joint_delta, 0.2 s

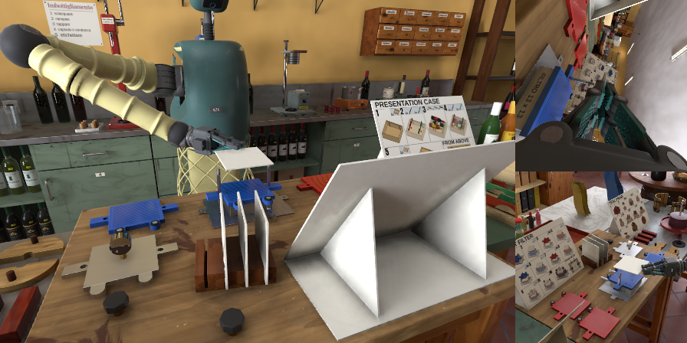R joints 112 42 44 134 -40 48 46, 651 15 144, 67 74 -6, 8 1 100, 3. Torso joints 617. Base. Camera 1468 -117 388, -91 22 -36, 23 97 0

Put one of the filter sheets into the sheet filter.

R481498496497487515497497 B500500500
